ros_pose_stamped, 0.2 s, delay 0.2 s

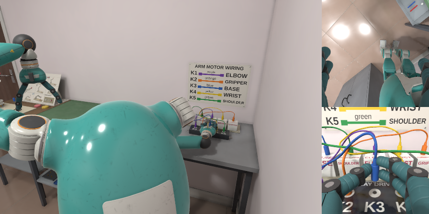R 343 -648 901, 70 -71 1, -71 -70 5, 5, tips 0 -12 145, 12 9 146, -12 10 147. L 366 244 1179, 0 0 -100, 0 -100 0, 126, tips 0 75 145, 12 -74 147, -12 -74 147. Base. Camera -541 104 1453, 85 -39 -36, -42 -91 -1
right_pose: {position: {x: 0.3431, y: -0.6484, z: 0.9009}, orientation: {x: 0.656, y: -0.255, z: 0.649, w: 0.289}}
right_gripper: {position: 0.0050}
right_thumb: {thumb_x: 0.0000, thumb_y: -0.0124, thumb_z: 0.1451}
right_index: {index_x: 0.0115, index_y: 0.0090, index_z: 0.1464}
right_middle: {middle_x: -0.0115, middle_y: 0.0104, middle_z: 0.1469}
left_pose: {position: {x: 0.3661, y: 0.2438, z: 1.1794}, orientation: {x: 1.000, y: 0.000, z: 0.001, w: 0.002}}
left_gripper: {position: 0.1261}
left_thumb: {thumb_x: 0.0000, thumb_y: 0.0751, thumb_z: 0.1454}
left_index: {index_x: 0.0115, index_y: -0.0740, index_z: 0.1465}
left_middle: {middle_x: -0.0115, middle_y: -0.0740, middle_z: 0.1465}
base: {forward: 0.0000, left: 0.0000, turn_left: 0.000}

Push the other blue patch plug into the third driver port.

right_pose: {position: {x: 0.3411, y: -0.6456, z: 0.8880}, orientation: {x: 0.662, y: -0.254, z: 0.642, w: 0.290}}
right_gripper: {position: 0.0000}
right_thumb: {thumb_x: 0.0000, thumb_y: 0.0117, thumb_z: 0.1322}
right_index: {index_x: 0.0115, index_y: -0.0096, index_z: 0.1378}
right_middle: {middle_x: -0.0115, middle_y: -0.0107, middle_z: 0.1368}
left_pose: {position: {x: 0.3659, y: 0.2437, z: 1.1793}, orientation: {x: 1.000, y: 0.000, z: 0.001, w: 0.002}}
base: {forward: -0.0001, left: -0.0003, turn_left: 0.000}
